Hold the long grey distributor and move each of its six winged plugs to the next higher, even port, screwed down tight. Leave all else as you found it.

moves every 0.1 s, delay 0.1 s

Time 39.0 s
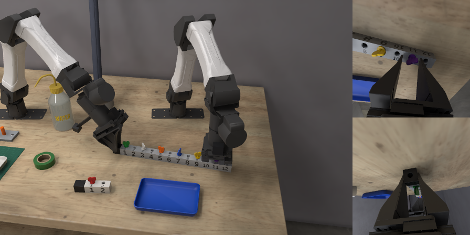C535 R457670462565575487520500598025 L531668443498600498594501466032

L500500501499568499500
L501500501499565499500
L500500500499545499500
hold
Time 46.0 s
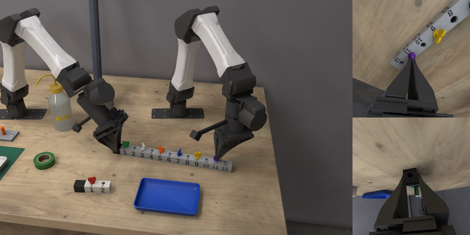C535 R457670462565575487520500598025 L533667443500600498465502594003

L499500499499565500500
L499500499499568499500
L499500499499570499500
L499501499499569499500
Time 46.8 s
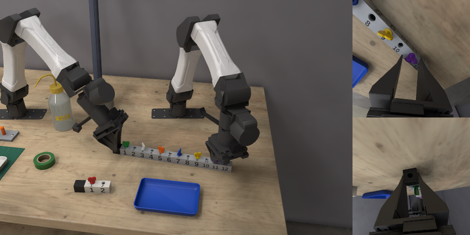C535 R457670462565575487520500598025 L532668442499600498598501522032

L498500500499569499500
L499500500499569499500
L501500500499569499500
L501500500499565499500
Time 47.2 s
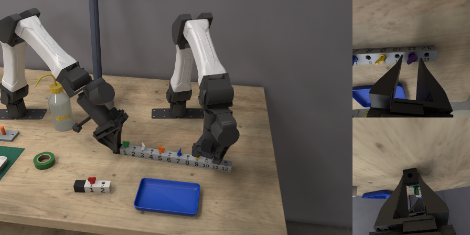C535 R457670462565575487520500598025 L531668442499600498584500446032

L501500500499544499500
L500500500500521500500
L500500500500506500500
hold
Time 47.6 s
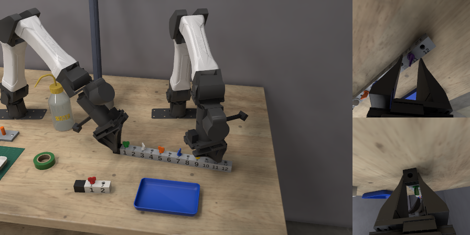C535 R457670462565575487520500598025 L532668443499600499538499407032

hold
L500500500500498500468
L500500500500493500500
L499500500500472501500
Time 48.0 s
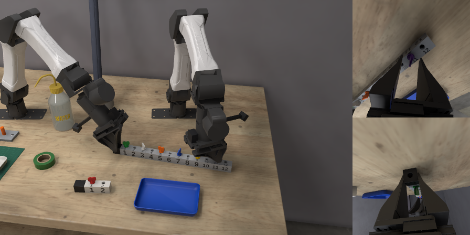C535 R457670462565575487520500598025 L532668443499600499539499408012

L499501499500451501500
L499501499501437501500
L499500499501432501500
L499500499501431502500
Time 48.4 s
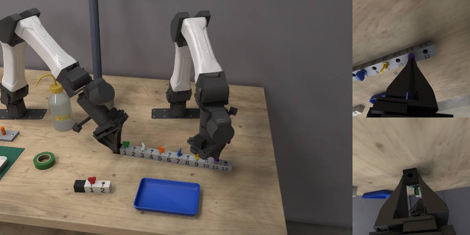C535 R457670462565575487520500598025 L532668443499600499585500448002

L499500498500431502500
L500501498501431501500
L500501499501431501500
L500501499501431501500
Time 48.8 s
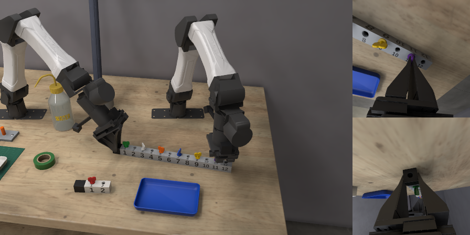C535 R457670462565575487520500598025 L532668443499600499594501533002

L501501499500431502500
L501501500500431502500
L501501500501431501500
L500501500502432501500
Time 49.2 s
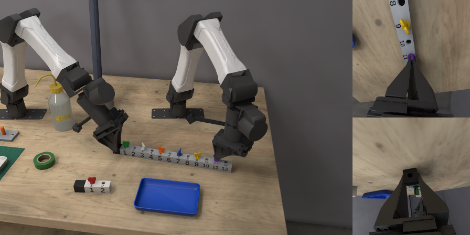C535 R457670462565575487520500598025 L532667442498600498533503594002

L500502500501436501500
L500502500501456501500
L500502500501479500500
hold
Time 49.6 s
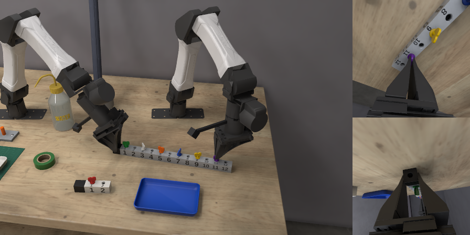C535 R457670462565575487520500598025 L532667442499600498465501594002

hold
L500502500500524500530
L501501500499549499500
L501501500499566499500
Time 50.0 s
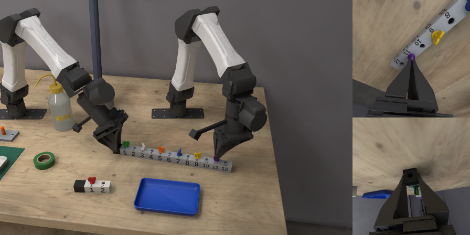C535 R457670462565575487520500598025 L532667442498600498480501598018

L501500500499569499500
L500501500499569499500
L500501500499570499500
L499501500499569499500
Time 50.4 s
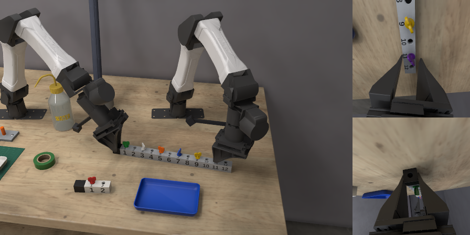C535 R457670462565575487520500598025 L532668442498600498563502577032

L499501500499569499500
L498501500499569499500
L498500500499569499500
L498500500499569499500
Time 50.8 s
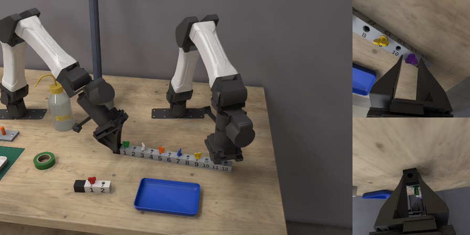C535 R457670462565575487520500598025 L532668442498600498600502499032

L499500500499570499500
L500500501499570499500
L500500500499565499500
L500500500499545499500
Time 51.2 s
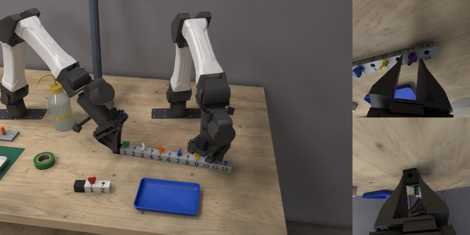C535 R457670462565575487520500598025 L531668443498600499562500421032

hold
hold
L500499500500501500500
hold
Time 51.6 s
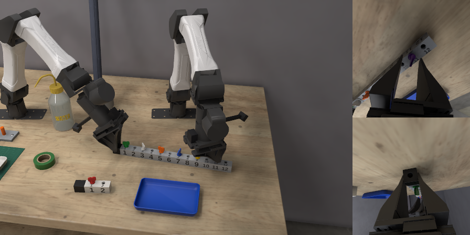C535 R457670462565575487520500598025 L531668443498600499537500407032

hold
L501500499499498500468
L501500498500493500500
L499500498500473500500
L499500498501451501500
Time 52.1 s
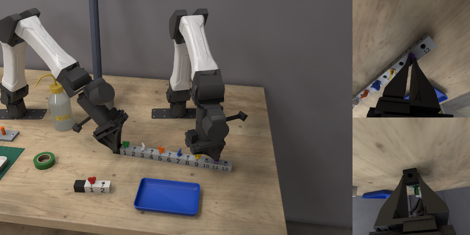C535 R457670462565575487520500598025 L531668443498600499548500413003

L499500498501436501500
L500500499501432501500
L500501499500431501500
L500501499500431501500
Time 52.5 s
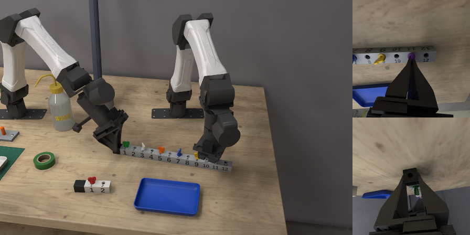C535 R457670462565575487520500598025 L532668442499600498598501478002

L500500500501431501500
L500500500501431502500
L501500500501431502500
L501501500501432502500
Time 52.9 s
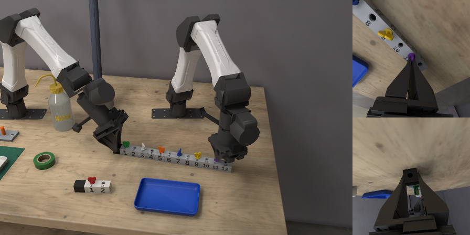C535 R457670462565575487520500598025 L532667442499600498578502562002

L501501501502431502500
L501501501501431501500
L500501501501431501500
L499501500501436501500
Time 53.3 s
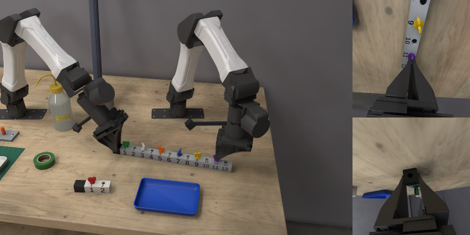C535 R457670462565575487520500598025 L532667442499600498501502600002

L499501500501456501500
hold
hold
L499502499500499501500
